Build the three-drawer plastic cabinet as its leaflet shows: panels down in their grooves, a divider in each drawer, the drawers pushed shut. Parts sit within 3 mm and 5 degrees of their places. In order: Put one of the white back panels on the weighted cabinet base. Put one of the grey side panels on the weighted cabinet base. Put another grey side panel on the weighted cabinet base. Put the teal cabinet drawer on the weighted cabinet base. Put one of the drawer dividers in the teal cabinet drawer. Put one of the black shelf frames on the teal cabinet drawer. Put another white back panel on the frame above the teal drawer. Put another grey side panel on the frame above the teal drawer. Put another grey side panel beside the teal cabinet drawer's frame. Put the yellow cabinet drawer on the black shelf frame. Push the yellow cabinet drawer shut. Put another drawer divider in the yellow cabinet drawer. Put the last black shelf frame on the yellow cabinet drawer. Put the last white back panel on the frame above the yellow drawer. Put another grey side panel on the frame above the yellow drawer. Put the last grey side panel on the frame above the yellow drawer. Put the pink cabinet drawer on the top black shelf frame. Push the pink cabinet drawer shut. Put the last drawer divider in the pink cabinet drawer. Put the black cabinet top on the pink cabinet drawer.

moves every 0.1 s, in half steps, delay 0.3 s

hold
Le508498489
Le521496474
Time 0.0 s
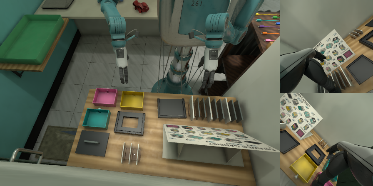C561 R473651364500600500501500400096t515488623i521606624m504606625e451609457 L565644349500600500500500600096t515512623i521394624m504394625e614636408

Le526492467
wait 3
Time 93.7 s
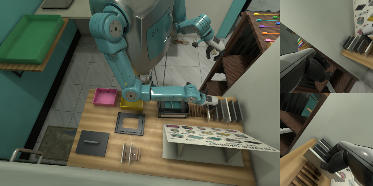C561 R586699334521598498598479493002t515537624i521554625m504554625e481655339 L593664393511599501407510536016t515469624i521438625m504438625e556659461

R466458490498462505500
R466464490499460507500
R466468490501460506500
R463472489501462506500
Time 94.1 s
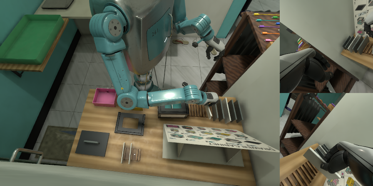C561 R580687333518598502597482517002t515537624i521554625m503554625e478650326 L593663393511599501407510536016t515469624i521438625m504438625e556659461

R461476488498462505500
R459480489498460505500
R456484488498460505500
R455490489499462507500
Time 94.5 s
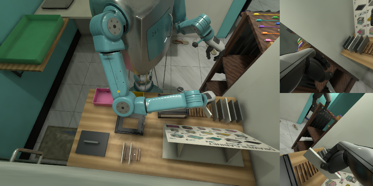C561 R572681331512599505589487543002t515537624i521554625m503554625e475643316 L593664393511599501407510536016t515469624i521438625m504438625e556659461

R452492488499464507500
R450494489498462505500
R451494490497462504500
R454494491498462505500
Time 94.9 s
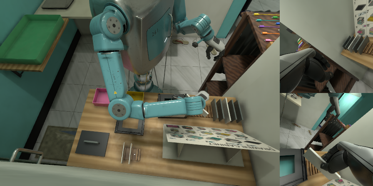C561 R563678329507600506574491567002t515537624i521554625m503554625e473638310 L593664393511599501407510536016t515469624i521438625m504438625e556659461

R454494493498462505500
R454494493495462504500
R455494495495462504500
R459496498497462504500
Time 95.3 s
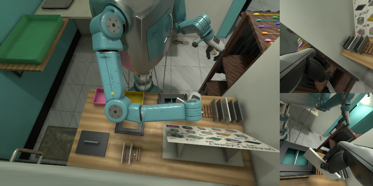C561 R552676327502600505553494585002t515537624i521554625m503554625e471634306 L593663393511599501407510536016t515469624i521438625m504438625e556659461

R462500499498462505500
R465508497498464505500
R470518499497468504500
R479528499497474504500
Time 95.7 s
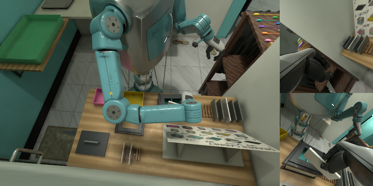C561 R543675326499600503527498596002t515537624i521554625m503554625e470631304 L593663393511599501407510536016t515469624i521438625m504438625e556659461

R489532501499482503500
R496526500t500514495i500491497m501493497
R498514501500496500500
hold
